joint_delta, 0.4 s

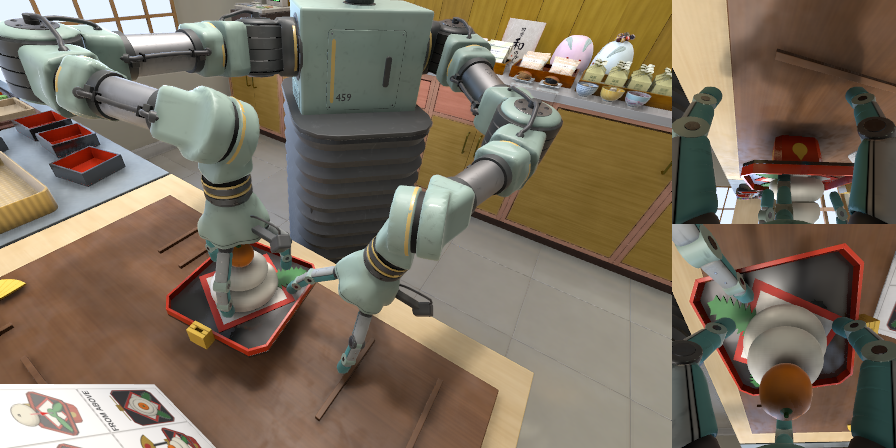R joints 99 55 -102 114 -119 100 -73, 449 -281 117, 1 0 -100, 18 -98 0, 120, tips 0 -67 147, 58 34 147, -59 35 147. L joints 83 -3 -92 60 -102 88 31, 511 -141 61, -20 -32 -93, 98 -7 -19, 142, tips 0 82 147, 71 -41 147, -71 -41 146. Torso joints 332. Base. Camera 825 -236 515, -75 20 -63, 22 97 5

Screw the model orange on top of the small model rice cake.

R485500497498492486506501t500500501i501501500m499501500 L501498497500497500502500t500500500m504502502 B500500500
